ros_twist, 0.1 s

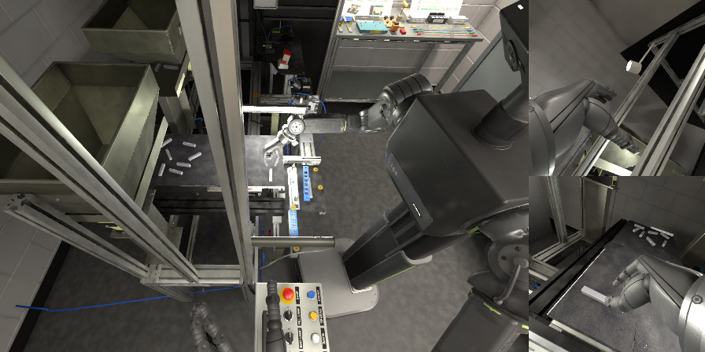R 379 -377 952, 6 41 -91, 99 -17 -1, 11, tips 13 22 104, 12 56 106, 6 36 62, -8 34 55, -18 33 50. L 548 193 1457, 15 -98 13, -88 -19 -43, 81, tips 13 10 103, 18 -89 104, 3 -89 105, -11 -90 102, -24 -88 86. Base. Camera 533 235 1793, -11 -55 -83, -99 17 2

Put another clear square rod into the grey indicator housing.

right_twist: {linear: {x: -0.003, y: -0.012, z: -0.025}, angular: {x: 0.34, y: -0.05, z: 0.00}}
right_gripper: {position: 0.011}
right_thumb: {thumb_x: 0.000, thumb_y: 0.000, thumb_z: 0.000}
right_index: {index_x: 0.000, index_y: 0.000, index_z: 0.000}
right_middle: {middle_x: 0.000, middle_y: 0.000, middle_z: 0.000}
right_ring: {ring_x: 0.000, ring_y: 0.000, ring_z: 0.000}
right_little: {little_x: 0.000, little_y: 0.000, little_z: 0.000}
left_twist: {linear: {x: 0.000, y: 0.000, z: 0.000}, angular: {x: 0.00, y: 0.00, z: 0.00}}
left_gripper: {position: 0.081}
left_thumb: {thumb_x: 0.000, thumb_y: 0.000, thumb_z: 0.000}
left_index: {index_x: 0.000, index_y: 0.000, index_z: 0.000}
left_middle: {middle_x: 0.000, middle_y: 0.000, middle_z: 0.000}
left_ring: {ring_x: 0.000, ring_y: 0.000, ring_z: 0.000}
left_little: {little_x: 0.000, little_y: 0.000, little_z: 0.000}
cmd_vel: {linear: {x: 0.000, y: 0.000}, angular: {z: 0.00}}
